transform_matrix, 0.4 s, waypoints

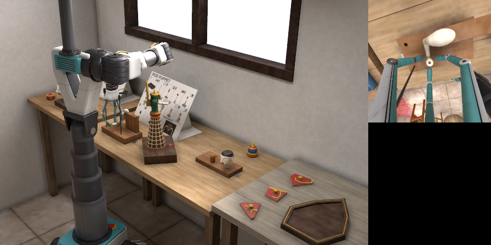R 407 166 68, 0 -1 -100, -86 -50 1, 36, tips 0 -24 200, 21 12 199, -21 12 200. Base. Camera -1298 -1364 1104, 77 48 -42, 53 -85 0
matrix: 0.504 -0.864 -0.003 0.407 -0.864 -0.504 -0.005 0.166 0.003 0.005 -1.000 0.068; gripper: 0.036; thumb: 0.000 -0.024 0.200; index: 0.021 0.012 0.199; middle: -0.021 0.012 0.200
base: 0.000 0.000 0.000

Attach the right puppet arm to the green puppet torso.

matrix: 0.504 -0.864 -0.003 0.407 -0.864 -0.504 -0.005 0.165 0.003 0.005 -1.000 0.068; gripper: 0.006; thumb: 0.000 -0.016 0.200; index: 0.011 0.006 0.198; middle: -0.011 0.006 0.199
